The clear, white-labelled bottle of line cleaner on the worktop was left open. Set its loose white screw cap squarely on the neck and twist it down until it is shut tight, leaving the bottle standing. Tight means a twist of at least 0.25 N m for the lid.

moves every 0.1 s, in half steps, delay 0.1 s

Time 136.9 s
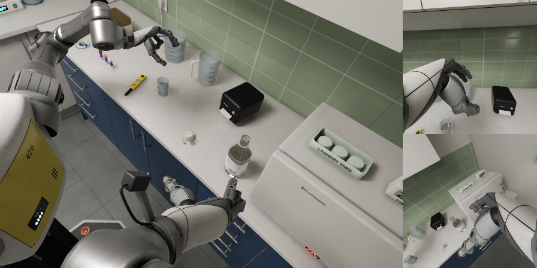C552 R509603302495559581599514495104t509490633i525612635m507613635r489613631e479615188 L484638449568573500461536415070t512492634i526405636m506405635r489457571e367649458

L537574458495486526500t500499500i500500499m500501500
L535560448492480529500i500503500m500502500
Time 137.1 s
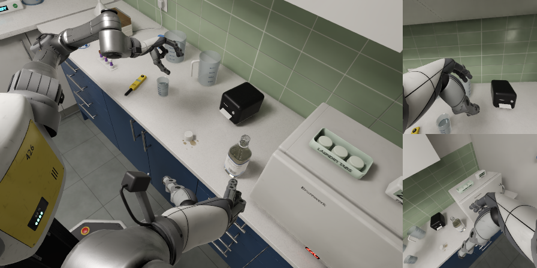C552 R509603301495559581599514495104t509490633i525612635m507613635r489613631e479615188 L488647447564577500459533415070t512491634i526404636m507405635r489457571e371648459

L530550448492478529500i500501500
L528546448494480531500e641388530
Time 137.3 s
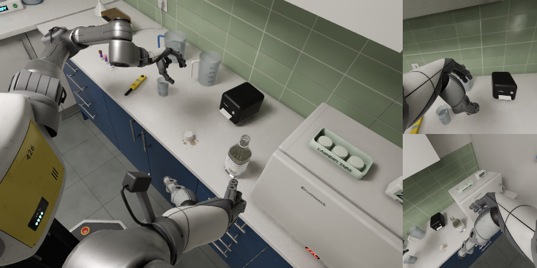C552 R509603301495559581599514495104t509490633i525612635m507613635r489613631e480615188 L491655442555583501462527411067t512490634i526406635m507407635r489457571e382642464

L524546453494480531500e639382516
L518542461495480526500e627416502
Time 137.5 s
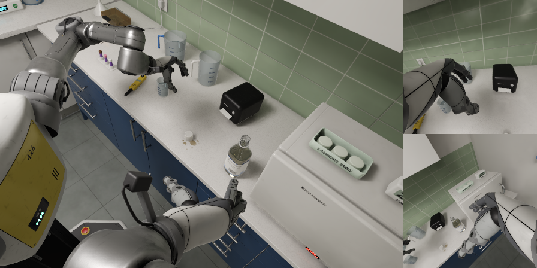C552 R509603302495559581599514495104t509490633i525612635m507613635r489613631e480615188 L494660437546589503466521408067t512491634i526407636m507407635r489457571e396632467

L516540467494482524500e608494495
L518546463492484524500e605548488
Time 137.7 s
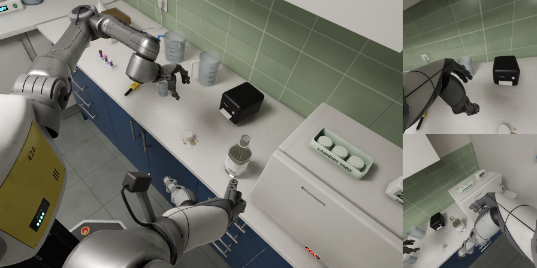C552 R509603301495559581599514495104t509490633i525612635m507613635r489613631e480616188 L496665433538593505472517405067t512491634i526407636m507407635r489457571e409622468

L524562456489482527500e616572478
L528574451491480528500e620542472
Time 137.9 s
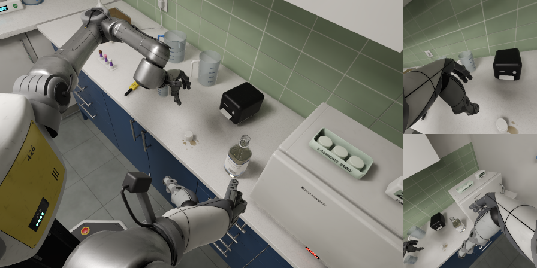C552 R509603301495559581599514495104t509490633i525612635m507613635r489613631e480615188 L498670429530595505477512403067t512491634i526407636m507407635r489457571e420626467

L530580448492480529500e620506466
L525580454495482526500e602500465
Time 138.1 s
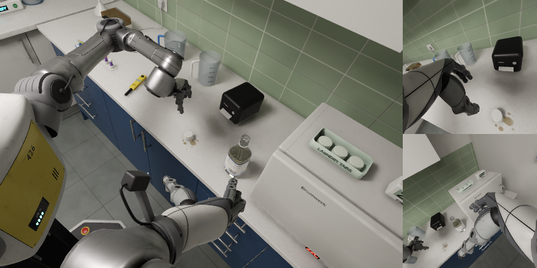C552 R509603302496559581599514495104t509490633i525612635m507613635r489613631e480615188 L500678425520598503483507402067t512491634i526407636m507407635r489457571e432631464

L521570460496486522500e584506466
L512556471495490516500e558518471
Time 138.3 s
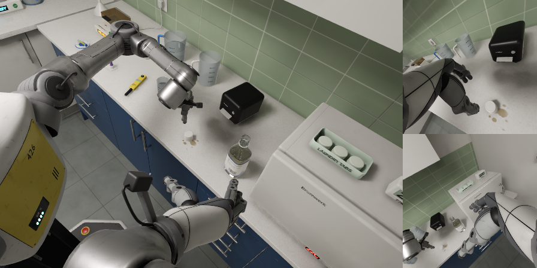C552 R510603301495559581599514495104t509490633i525612635m507613635r489613631e479615188 L503687420510600503490504401067t512491634i526407636m507407635r489457571e443631460

L506538482496492512500e535520481
L503520490e520514487
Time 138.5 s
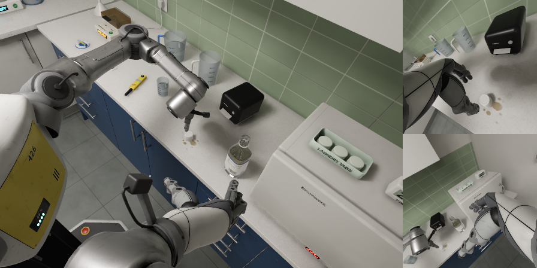C552 R510603301495559581599515495104t509490633i525612635m507613635r489613631e479615188 L505693416503600502494502400067t512491634i526407636m507407635r489457571e450632457

L499508494499498502500e512502494
Le504502498
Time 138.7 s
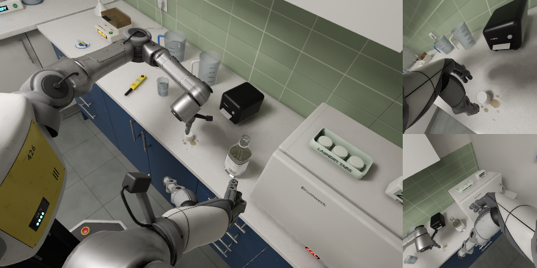C552 R509603301495559581599514495104t509490633i525612635m507613635r489613631e479615188 L505696415500600501496501400067t512491634i526407636m507407635r489457571e452634456

hold
hold
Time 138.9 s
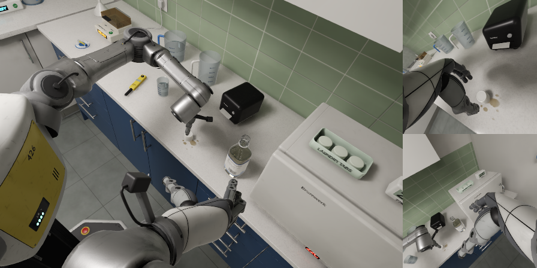C552 R509603301495559581599514495104t509490633i525612635m507613635r489613631e479615188 L505696415500600501496501400067t512491634i526407636m507407635r489457571e452634456

hold
hold
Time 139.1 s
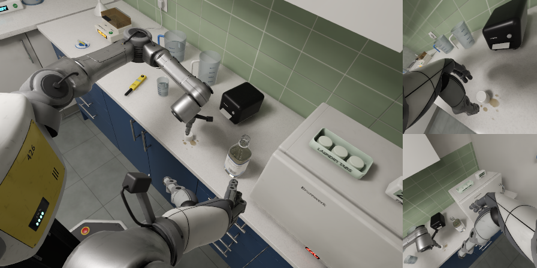C552 R509603301495559581599514495104t509490633i525612635m507613635r489613631e479615188 L505696415500600500496500400067t512491634i526407636m507407635r489457571e452634456

hold
L496496499
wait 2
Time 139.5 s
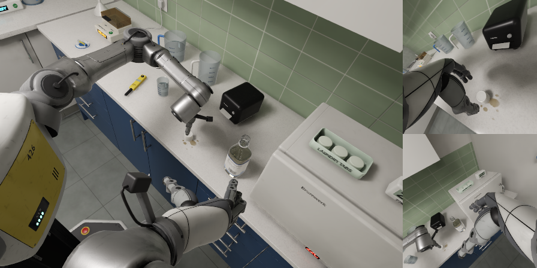C552 R509603301495559581599514495104t509490633i525612635m507613635r489613631e479615188 L505696415500600500496500400067t512491634i526407636m507407635r489457571e452634456

hold
L500516497t500497500i500503500m500503500e506500499
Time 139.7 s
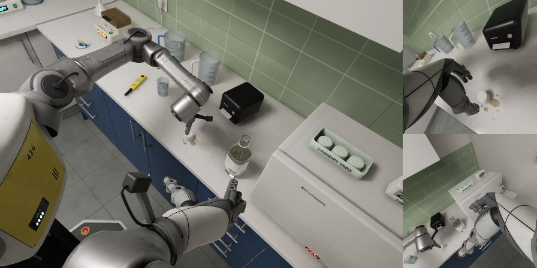C552 R509603301495559581599514495104t509490633i525612635m507613635r489613631e479615188 L505696415500600501496501400067t512491634i526407636m507407635r489457571e452634456

L500536497499500502500t501495500i500504500m500505500e511498496
L500552497i500504500m500505500e518492493
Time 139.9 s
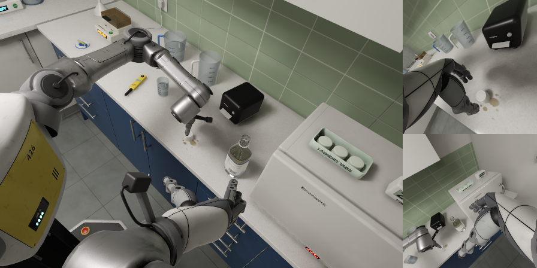C552 R509603301495559581599514495104t509490633i525612635m507613635r489613631e479615188 L505698415500600500496500400064t512489634i526409636m507409635r489457571e452634456

L500556497t501496500i500505500m500505500e518494493
L498550499t501496500i500505500m500505500e517498491
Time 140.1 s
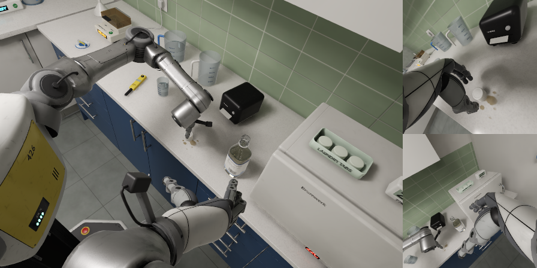C552 R509603301495559581599514495104t509490633i525612635m507613635r489613631e479615188 L505704415499600500496500400058t513486634i526411636m507412635r489457571e454633455

L497540500t501496500i500505500m500505500e509506495
L497528500t501496500i500505500m500505500e508512493
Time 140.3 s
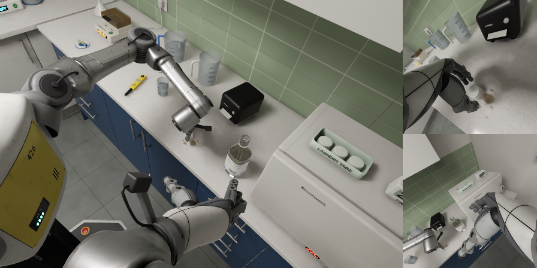C552 R509603301495559581599514495104t509490633i525612635m507613635r489613631e479615188 L505710415499600500496500400052t513484634i526415636m507416635r489457571e455633454

L498516499t501496500i500505500m500505500
Lt501496500i500506500m500505500
